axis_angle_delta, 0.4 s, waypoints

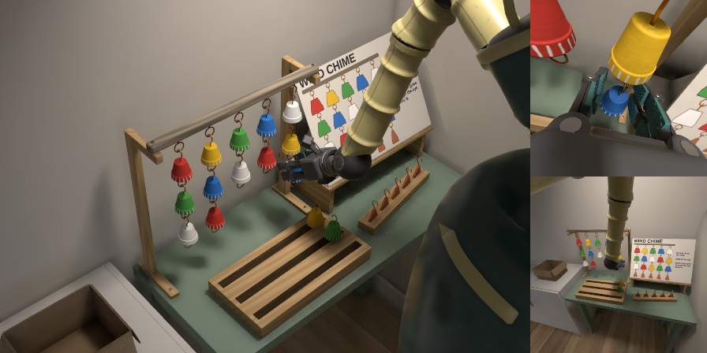R 831 -168 202, 81 12 -57, 15 -99 0, 44. Camera -308 685 1403, 63 -42 -66, -55 -83 1

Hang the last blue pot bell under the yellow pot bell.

position: 1.3 0.2 -0.4; rotation: -0.08 1.00 0.00 0.1; gripper: 3.6
